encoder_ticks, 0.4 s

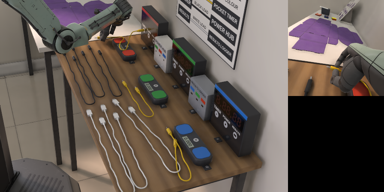R joints -59 26 75 38 -85 -38, 240 570 797, -32 -8 -95, -26 96 0, 0, tips 23 42 128, 25 66 131, 8 53 77, -13 50 69. Torso joints 617. Base. Camera 747 -1124 1702, -14 81 -57, 98 19 4
1374,2342,2897,2482,1084,1618,0,23,42,128,25,66,131,8,53,77,-13,50,69,617,0,0,2048

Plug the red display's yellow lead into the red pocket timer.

1372,2332,2963,2460,1065,1628,0,24,55,122,27,55,124,8,54,77,-13,51,68,617,0,0,2048
